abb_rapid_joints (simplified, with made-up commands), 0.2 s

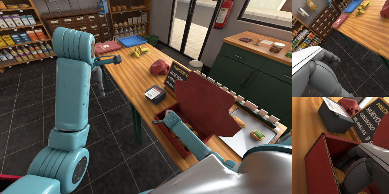R joints -1 14 -6 96 -18 -66 55, 421 -341 24, 4 -3 -100, 76 -65 5, 47, tips 14 13 124, 21 75 125, 4 76 125. L joints 52 -24 -25 90 -16 -111 25, 510 -26 382, 0 0 -100, -100 0 0, 96, tips 15 12 123, 21 -106 124, 4 -106 125. Torso joints 449. Base. Head -26 46. Camera 102 -35 687, 63 -30 -72, -43 -90 0
T_ROB_R: MoveAbsJ [-0.8,14.0,-6.4,96.3,-17.7,-65.9,54.6], v10, fine, tool0;
T_ROB_R: g_MoveTo 47.2;
T_ROB_R: Set_thumb [14.3,13.1,124.4];
T_ROB_R: Set_index [21.2,74.7,125.0];
T_ROB_R: Set_middle [4.3,75.8,125.1];
T_ROB_L: MoveAbsJ [51.7,-23.5,-25.3,90.2,-16.3,-111.3,24.8], v10, fine, tool0;
T_ROB_L: g_MoveTo 96.0;
T_ROB_L: Set_thumb [15.2,12.0,123.1];
T_ROB_L: Set_index [21.2,-105.7,124.2];
T_ROB_L: Set_middle [4.1,-106.2,125.3];
Set_torso [449.0];
Set_base [0.0,0.0,0.0];
Set_head [-25.8,45.8];

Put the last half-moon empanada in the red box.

T_ROB_R: g_MoveTo 51.2;
T_ROB_R: Set_thumb [15.3,12.9,124.4];
T_ROB_R: Set_index [21.2,79.4,125.0];
T_ROB_R: Set_middle [4.3,78.8,125.0];
Set_base [-0.1,0.0,0.0];
